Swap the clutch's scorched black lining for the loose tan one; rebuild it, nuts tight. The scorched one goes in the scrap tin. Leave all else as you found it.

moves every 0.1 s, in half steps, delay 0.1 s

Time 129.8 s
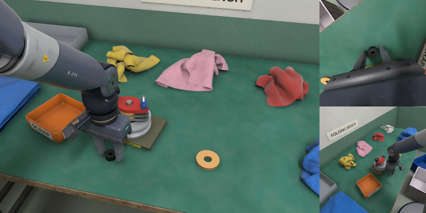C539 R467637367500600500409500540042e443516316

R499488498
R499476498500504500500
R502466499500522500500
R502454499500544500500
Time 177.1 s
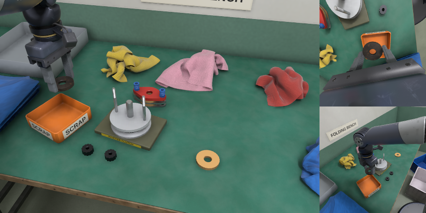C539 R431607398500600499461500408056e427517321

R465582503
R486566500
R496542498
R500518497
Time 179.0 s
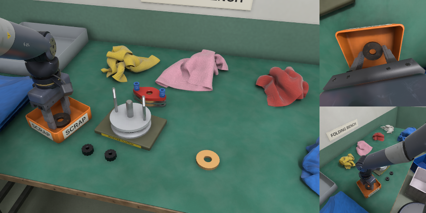C539 R426636399500600500461500408056e426525333

hold
R502498499502500499512
hold
R500500497500500500500
hold
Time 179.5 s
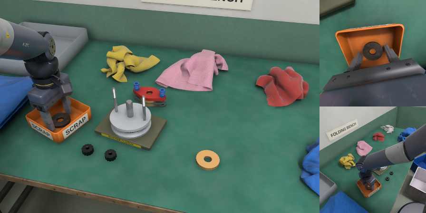C539 R426636399500600500461500408068e426525333

R502490499
R500474500
R502450499
R500424497
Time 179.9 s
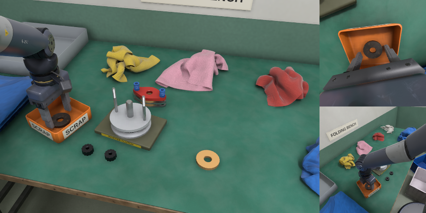C539 R426631399500600500461500408068e426523331

R507404495500500500508
R515394494
R535400487
R558416478
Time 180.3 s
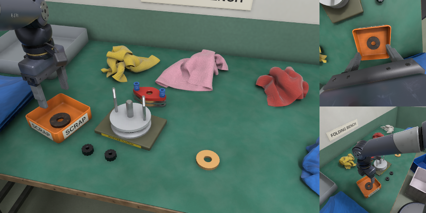C539 R430610398500600500461500408076e427517321

R581438469
R593464465
R602484464
R605494462
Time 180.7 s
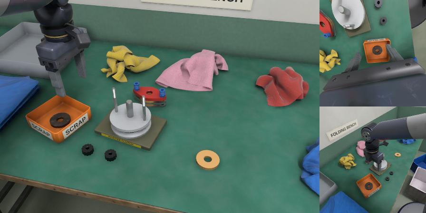C539 R449601391500600500461500408076e433513314

R605498462
R604500463
R604500463
R605500462
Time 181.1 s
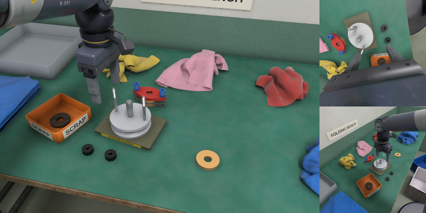C539 R472601384500600500461500408076e441513311

R603500461
R601500462
R605498462
R604498463
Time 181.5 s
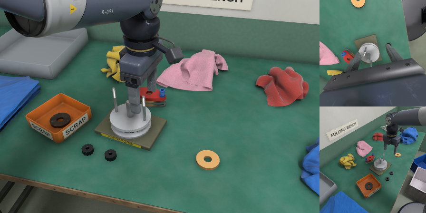C539 R494601376500600501461500408076e449515310

R604504463
R601510462
R598528465
R586552468
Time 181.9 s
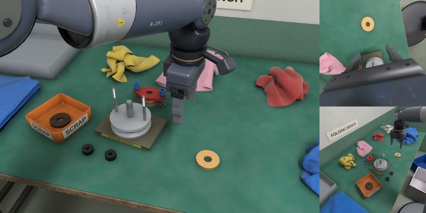C539 R517603368500600501461500408076e460519311

R564574476
R540586487
R520578493
R507558495
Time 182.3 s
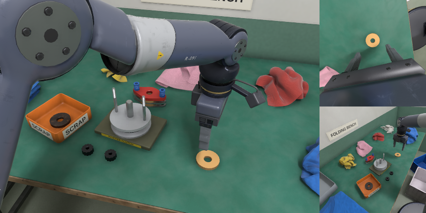C539 R527621365500600500461500408076e470526315

R500532497500500500500
hold
hold
R497498500
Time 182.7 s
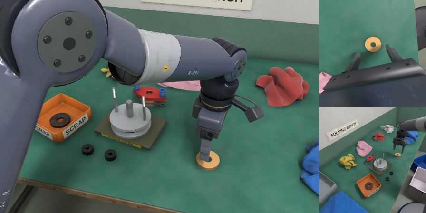C539 R527625365500600500461500408076e471528316

hold
hold
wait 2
R502508496
R504522495
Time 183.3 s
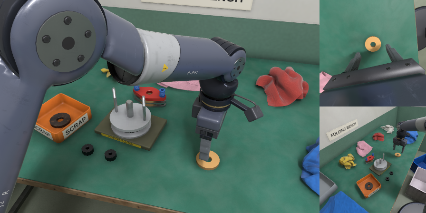C539 R527625365500600500461500408076e471528316

R502540496
R500552497
R499546498
R499530498
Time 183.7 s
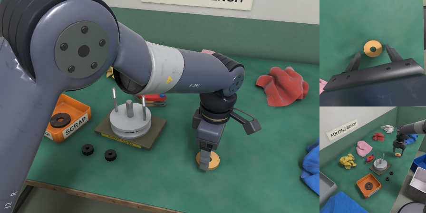C539 R528635364500600500461500408076e474531318

R499512498
R499504498
hold
R500498500500500500460
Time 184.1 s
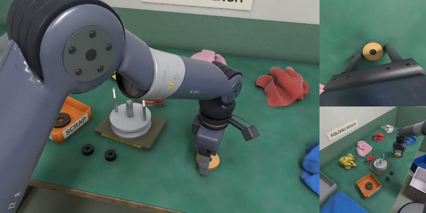C539 R528637364500600500461500408076e475532318

R500498500500500500460
R499498498500500500460
R499498498500500500460
R500498500500500500460
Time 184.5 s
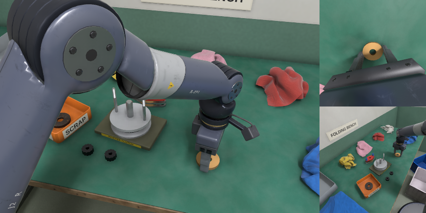C539 R528637364500600500461500408057e475532318

R500498500500500500490
R499498498500500500490
R499498498500500500490
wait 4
R499484498
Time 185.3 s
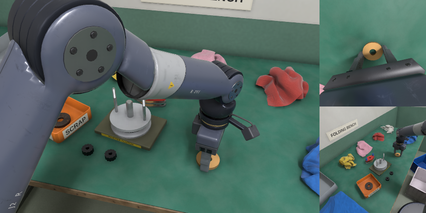C539 R528637364500600500461500408056e475532319

R499464498
R499434498
R497410500
R492394503
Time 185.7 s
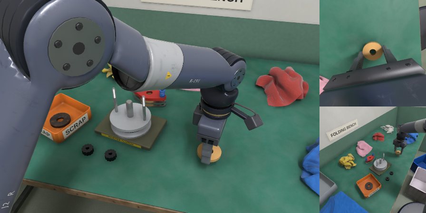C539 R527624364500600500461500408056e471527315

R483394510
R463404521
R443420533
R424446545
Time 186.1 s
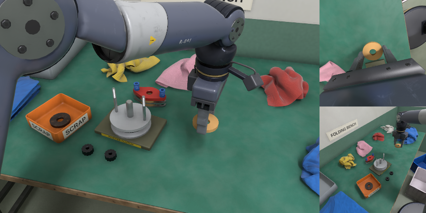C539 R520604369500600500461500408056e463521313

R411470551
R406486555500500500500
R406494555
R405500556
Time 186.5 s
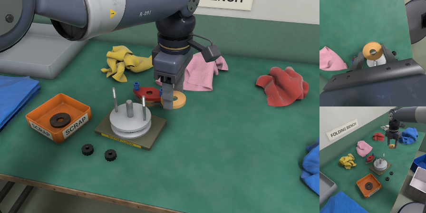C539 R500600380500600500461500408056e453518315

R406500555
R411500551
R422504546
R448524530
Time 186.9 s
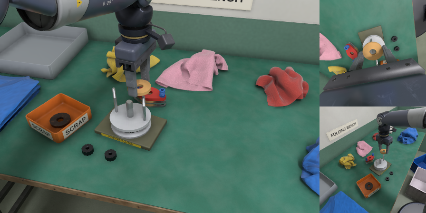C539 R481600392500600500461500408056e446518319

R473542514
R491546504
R497536500
R500520497
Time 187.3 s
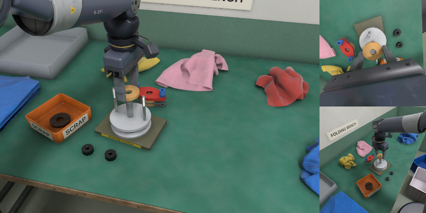C539 R477609394500600500461499408056e446520322

hold
hold
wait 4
R499508498
R499520498
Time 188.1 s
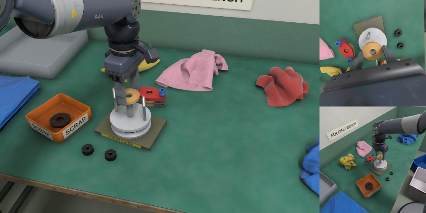C539 R478611394500600500461500408056e446520323

R500528497
R500532497
R500542497
R500550500
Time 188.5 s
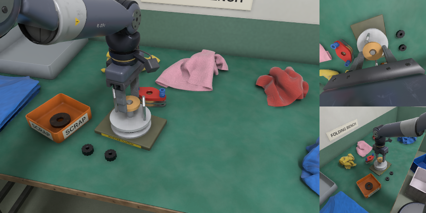C539 R478618393500600500461500408056e447522325

R500544500
R499528498502500499500
R499514498
hold
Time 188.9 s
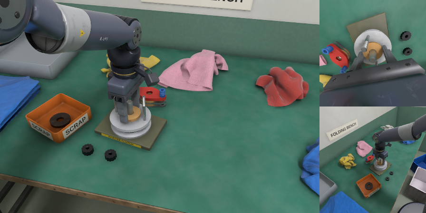C539 R477626394500600500461500408056e448524327

R500498497
hold
hold
hold
R500498500500500500516
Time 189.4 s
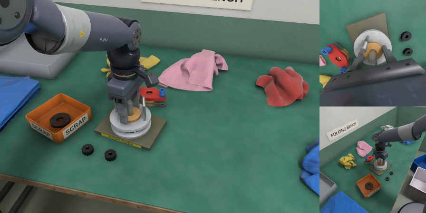C539 R477626393500600500461500408056e448524327

hold
hold
hold
R500492497
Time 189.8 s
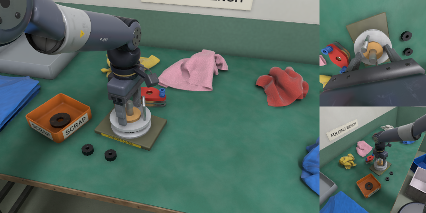C539 R477626394500600500461500408072e448524327

R500478497
R500452497
R499424498
R500410500
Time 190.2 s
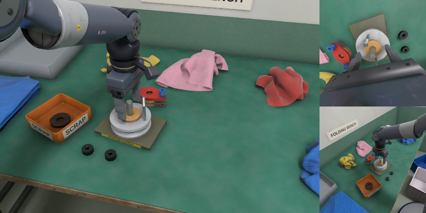C539 R477616394500600500461500408072e447521324

R500410500
R507430513500502500500
R516458536
R527486562
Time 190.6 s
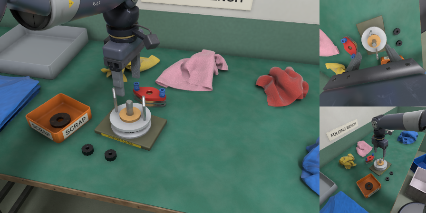C539 R479601397500600500461500408072e446521323

R535496583
R538510591
R537530587
R531552571
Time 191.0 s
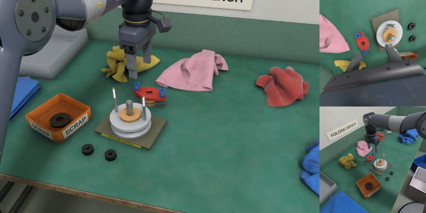C539 R487603416500600500461500408072e453537339

R522574548
R510572525
R504554509
R500528500
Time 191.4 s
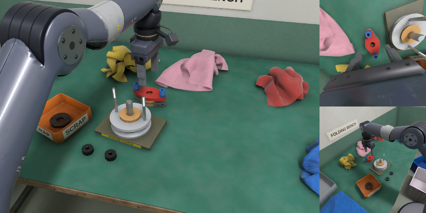C539 R489618423500600500461500408072e456547347

R500510497
hold
hold
hold
hold
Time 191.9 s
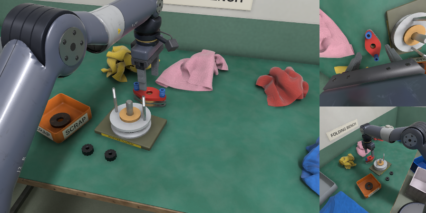C539 R490619423500600500461500408072e456547347

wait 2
R499510498
R499522498
R499538498
R500550500
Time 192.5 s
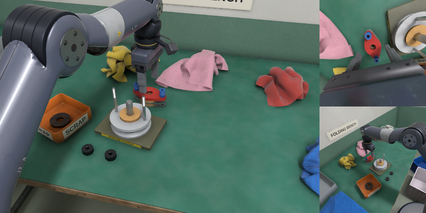C539 R489624423500600500461500408072e456548347

R500558500
R499556498
R499542498
R499528498
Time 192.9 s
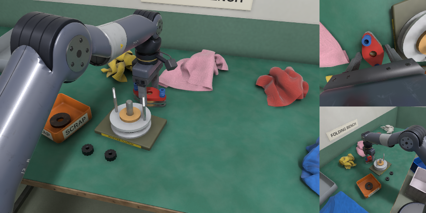C539 R489636423500600500461500408072e457552349

R500512497
R500502497
hold
R499498498500500500460
R499498498500500500460
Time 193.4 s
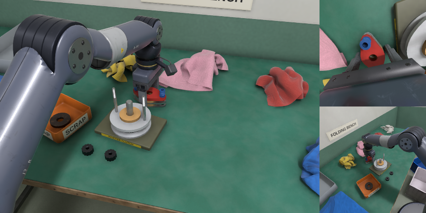C539 R489637423500600500461500408072e457553350

R499498498500500500460
R502498499500500500460
R502498499500500500490
R502498499500500500490
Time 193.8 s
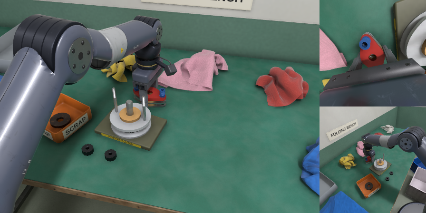C539 R489637423500600500461500408058e457553350

R502498499500500500490
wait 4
R502488499
R502476499
R500452500
R499430498
R499410498
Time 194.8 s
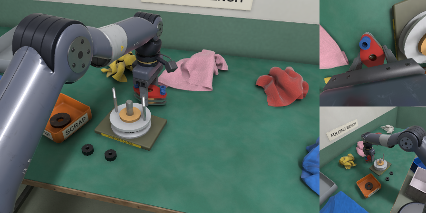C539 R489631423500600500461500408058e457550348

R500398497
R497394492
R494400485
R487416468
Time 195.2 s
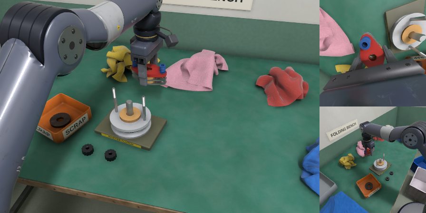C539 R489611422500600500461500408058e455544345

R479434446
R471456425
R467476416
R466488414
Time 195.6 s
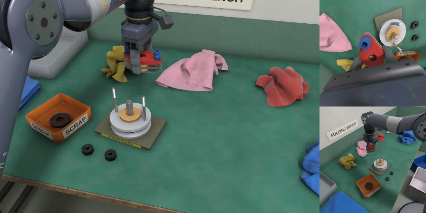C539 R484600410500600500461500408058e450528331

R469494422
R475502441
R484512460
R492518479
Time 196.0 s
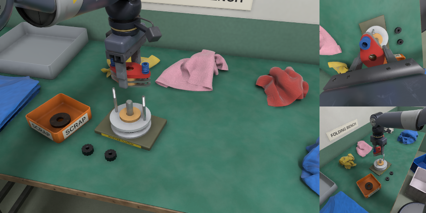C539 R478601395500600500461500408058e445519321

R497514492
R499508498
hold
R500494497
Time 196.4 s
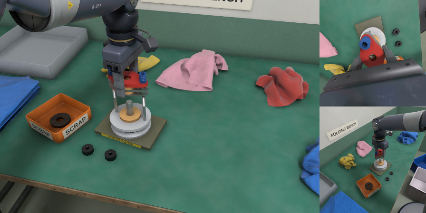C539 R477604394500600500461500408058e445519321

hold
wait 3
R499500498
R496506498
R496510498
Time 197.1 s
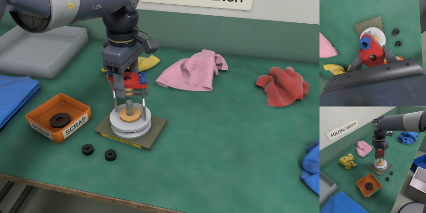C539 R477605394500600500461500408058e445519321

R499510498
R500516497
R500522497
R500524497
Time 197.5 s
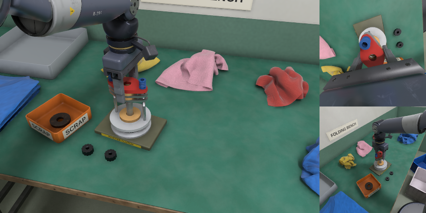C539 R477610394500600500461500408058e446520322

R500522497
R499524498
R499526498
R499530498
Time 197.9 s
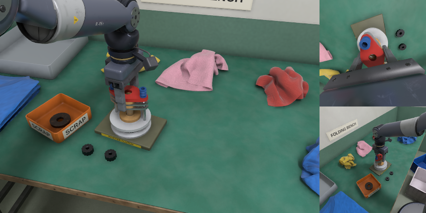C539 R477617394500600500460500408058e447522325

R500534497
R500528497
R499516498
hold
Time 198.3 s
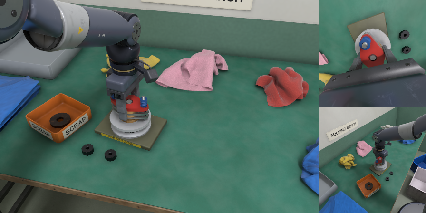C539 R477624394500600500460500408058e448524327

R499498498
hold
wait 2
R500498497500498500514
hold
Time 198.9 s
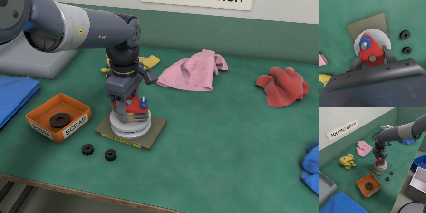C539 R477624394500600500461500408058e448524327

hold
hold
R499492498
R499476498
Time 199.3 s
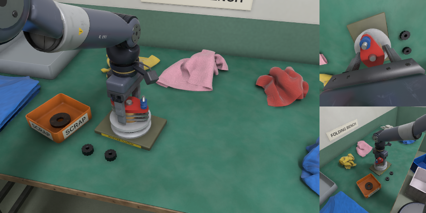C539 R477623394500600500461500408072e448524327

R499450498500496500500
R500422497500486500500
R499410496500480500472
R499418491500480500500
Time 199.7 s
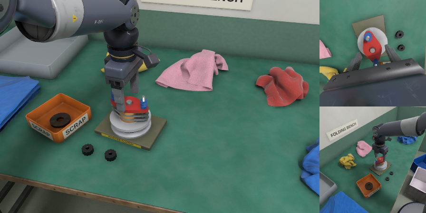C539 R477609394500600500469500405070e445520322

R490440475500480500500
R480468451501480502500
R469490426500476500500
R464502408500474500500
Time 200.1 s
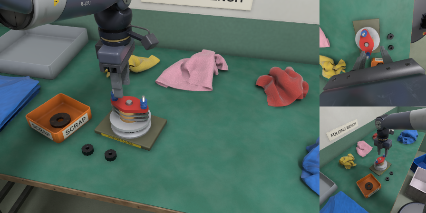C539 R473601384500600500485500401044e441513312

R462522409500470500500
R471552425500468500500
R480576451498468501500
R490590475498470501500
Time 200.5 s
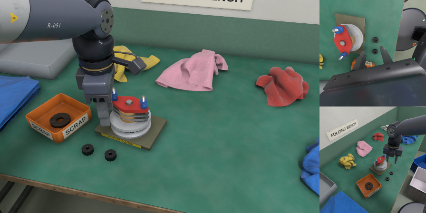C539 R467611368500600501508501400044e437509302

R497582492500476500500
R500558497500486500500
R500530500500492500500
R500512500
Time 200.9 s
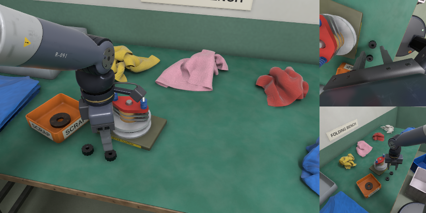C539 R466625367500600500521500402044e440512308

hold
hold
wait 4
R502510499
R502524499
